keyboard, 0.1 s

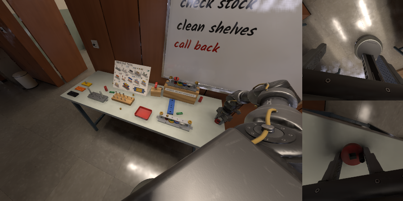R 567 732 468, 0 100 0, 12 0 -99, 47. L -574 273 86, 0 100 0, 88 0 47, 110. Base. Head -28 46. Camera 746, 0 72 70, 100 0 0

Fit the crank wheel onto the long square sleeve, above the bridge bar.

R> r11 x9
